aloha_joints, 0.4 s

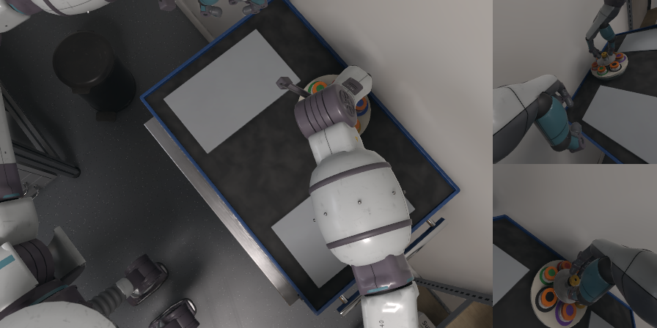R joints 146 20 -103 90 76 -71 69, 837 76 107, 0 -2 -100, 100 9 0, 28, tips 21 34 153, 34 82 155, 9 83 154. L joints 145 66 -95 94 104 -68 -7, 773 375 155, 0 0 -100, -82 58 0, 25, tips 24 -27 133, 25 -90 135, 9 -54 93. Torso joints 336. Base. Camera 486 -25 1042, 10 13 -99, 77 -63 0
[2.532, 1.157, -1.651, 1.648, 1.810, -1.179, -0.115, 0.21, 0.024, -0.027, 0.133, 0.025, -0.090, 0.135, 0.009, -0.054, 0.093, 2.552, 0.348, -1.798, 1.573, 1.333, -1.234, 1.201, 0.24, 0.021, 0.034, 0.153, 0.034, 0.082, 0.155, 0.009, 0.083, 0.154, 0.336, 0.000, 0.000, 0.000]

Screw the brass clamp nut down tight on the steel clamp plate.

[2.531, 1.157, -1.652, 1.647, 1.810, -1.179, -0.115, 0.21, 0.024, -0.026, 0.133, 0.026, -0.090, 0.135, 0.009, -0.054, 0.092, 2.428, 0.447, -1.658, 1.506, 1.596, -1.009, 0.363, 0.24, 0.022, 0.033, 0.153, 0.033, 0.083, 0.155, 0.009, 0.083, 0.153, 0.337, 0.000, 0.000, 0.000]
